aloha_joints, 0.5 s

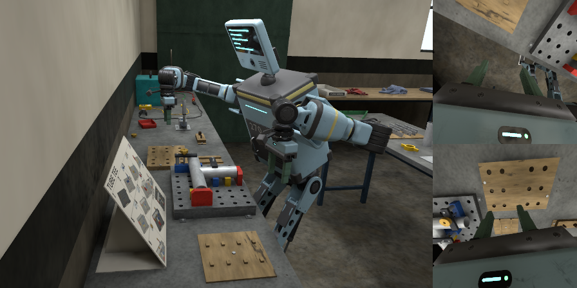R joints 127 49 -87 102 -79 101 64, 489 -256 222, 0 0 -100, -17 -99 0, 50. L joints 150 83 -109 111 -80 105 22, 390 466 216, 0 0 -100, -11 -99 0, 69. Torso joints 434. Base. Camera 1046 1219 649, -46 -82 -33, -88 48 4
[2.623, 1.454, -1.908, 1.931, -1.393, 1.826, 0.376, 0.63, 2.215, 0.851, -1.518, 1.778, -1.372, 1.760, 1.117, 0.46, 0.434, 0.000, 0.000, 0.000]

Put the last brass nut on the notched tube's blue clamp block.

[2.622, 1.455, -1.909, 1.927, -1.395, 1.826, 0.371, 0.63, 2.216, 0.847, -1.518, 1.777, -1.372, 1.760, 1.120, 0.46, 0.434, -0.003, -0.031, 0.026]
